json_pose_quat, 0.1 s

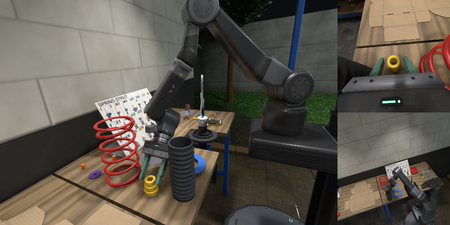R 453 405 54, 0 71 -71, 100 1 0, 54. Base. Camera 165 751 418, 47 -83 -30, -88 -47 -8
{"arm": {"position": [0.453, 0.405, 0.054], "rotation": [0.271, -0.650, -0.656, -0.271], "gripper": 0.054}, "base": [0.000, 0.000, 0.000]}

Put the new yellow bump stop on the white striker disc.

{"arm": {"position": [0.453, 0.404, 0.054], "gripper": 0.014}}
